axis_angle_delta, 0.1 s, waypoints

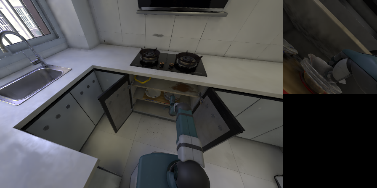R 811 -102 434, 82 -13 -56, 56 -9 83, 0, tips 15 36 124, 24 52 124, 6 51 123. Base. Head 6 46. Camera 21 181 1272, 69 7 -72, 10 -100 0

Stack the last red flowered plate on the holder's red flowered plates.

position: -0.1 0.1 0.2; rotation: -0.21 -0.98 -0.03 0.6; gripper: 0.0; thumb: 0.0 -0.1 0.0; index: 0.0 0.1 0.0; middle: 0.0 0.1 0.0
base: 0.0 0.0 0.0
head: -0.1 0.0
